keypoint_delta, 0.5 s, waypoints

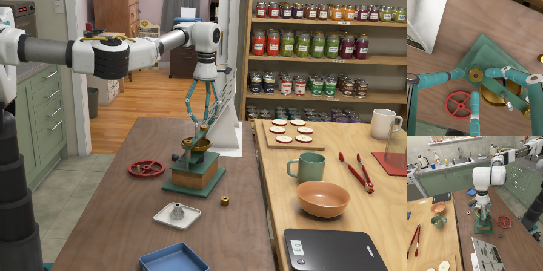R 15 495 1412, 0 100 0, -21 0 -98, 40, tips 0 -27 199, 23 13 200, -23 13 200. Base. Camera 700, 1 37 93, 100 -3 0

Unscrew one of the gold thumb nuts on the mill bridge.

R501514499499501495501501504t500502500i497499500m503499500 B500500500
